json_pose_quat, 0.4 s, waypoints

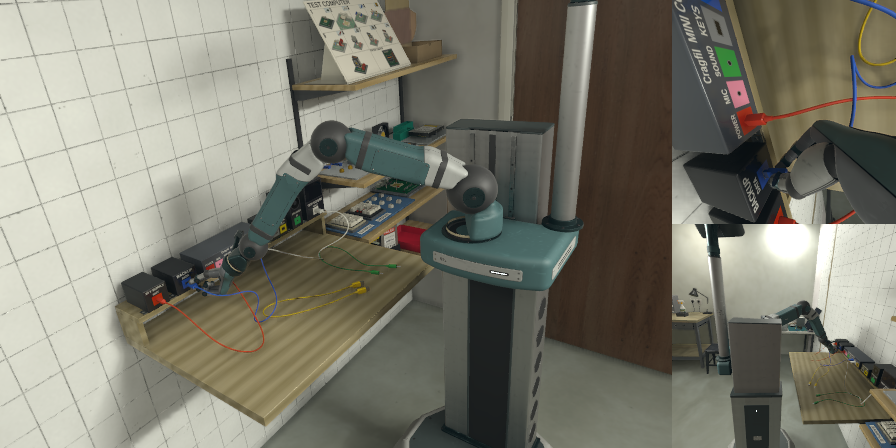R 417 -666 924, 56 -83 -5, -12 -2 -99, 0, tips 15 37 124, 16 56 125, 6 45 63. Base. Camera 1056 431 1589, -70 -60 -40, -61 78 -11
{"arm": {"position": [0.417, -0.666, 0.924], "rotation": [0.165, -0.247, 0.682, -0.668], "gripper": 0.000, "thumb": [0.015, 0.037, 0.124], "index": [0.016, 0.056, 0.125], "middle": [0.006, 0.045, 0.063]}, "base": [0.000, 0.000, 0.000]}

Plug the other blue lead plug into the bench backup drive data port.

{"arm": {"position": [0.419, -0.670, 0.928], "rotation": [0.169, -0.240, 0.651, -0.700], "thumb": [0.018, 0.053, 0.119], "index": [0.018, 0.041, 0.120], "middle": [0.006, 0.045, 0.062]}}
